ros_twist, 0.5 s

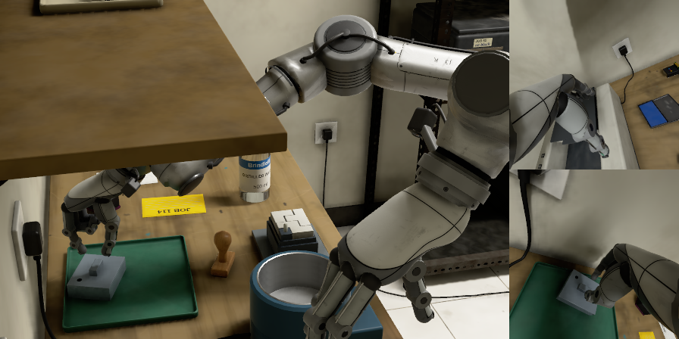R 761 -639 78, -1 1 -100, 77 -63 -1, 13, tips 15 29 134, 17 71 135, 7 47 80, -11 44 72. L 674 -27 317, 0 0 -100, -100 0 0, 104, tips 9 10 133, 25 -112 135, 6 -113 135, -11 -113 131. Base. Camera 1039 397 773, -44 -77 -47, -87 49 0

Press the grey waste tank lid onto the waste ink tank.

right_twist: {linear: {x: 0.001, y: 0.000, z: -0.008}, angular: {x: 0.00, y: 0.00, z: 0.00}}
right_gripper: {position: 0.014}
right_thumb: {thumb_x: 0.000, thumb_y: 0.000, thumb_z: 0.000}
right_index: {index_x: 0.000, index_y: 0.000, index_z: 0.000}
right_middle: {middle_x: 0.000, middle_y: 0.000, middle_z: 0.000}
right_ring: {ring_x: 0.000, ring_y: 0.000, ring_z: 0.000}
left_twist: {linear: {x: -0.001, y: 0.000, z: 0.001}, angular: {x: 0.00, y: 0.00, z: 0.00}}
left_gripper: {position: 0.104}
left_thumb: {thumb_x: 0.000, thumb_y: 0.000, thumb_z: 0.000}
left_index: {index_x: 0.000, index_y: 0.000, index_z: 0.000}
left_middle: {middle_x: 0.000, middle_y: 0.000, middle_z: 0.000}
left_ring: {ring_x: 0.000, ring_y: 0.000, ring_z: 0.000}
cmd_vel: {linear: {x: 0.000, y: 0.000}, angular: {z: 0.000}}
